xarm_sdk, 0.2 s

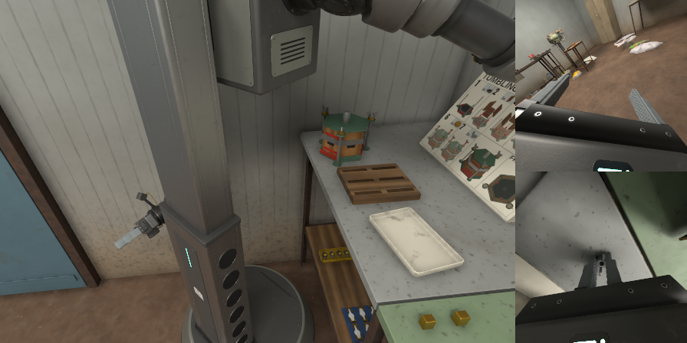R 409 -728 862, 0 0 -100, -88 -47 0, 16. L -285 220 747, -99 -1 -14, 8 77 -63, 110. Base. Camera -399 -533 1422, 57 59 -57, 70 -71 -5
right.set_servo_cartesian([409.4, -728.0, 862.1, -179.9, 0.2, -62.0])
right.set_gripper_position(122)
left.set_servo_cartesian([-284.5, 219.8, 747.3, -102.6, -49.5, 100.1])
left.set_gripper_position(850)
base.move(0.0, 0.0, 0.0)

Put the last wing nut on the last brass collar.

right.set_servo_cartesian([409.1, -721.5, 868.4, -179.9, 0.3, -60.3])
right.set_gripper_position(0)
left.set_servo_cartesian([-284.5, 219.9, 747.3, -102.6, -49.5, 100.2])
base.move(-0.1, 0.0, 0.0)
